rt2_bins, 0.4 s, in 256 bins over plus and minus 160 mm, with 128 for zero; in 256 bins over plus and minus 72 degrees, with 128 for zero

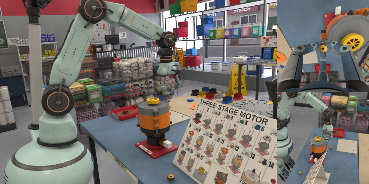R 463 -87 1060, 0 0 -100, -82 57 0, 19, tips 0 -17 146, 15 9 146, -16 9 146. Base. Camera -186 -898 1327, 50 83 -24, 85 -53 -8

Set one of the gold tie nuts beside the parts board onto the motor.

0 128 128 117 128 128 120 247 128 128 128 128 128 128 128 128 128 128 128 128
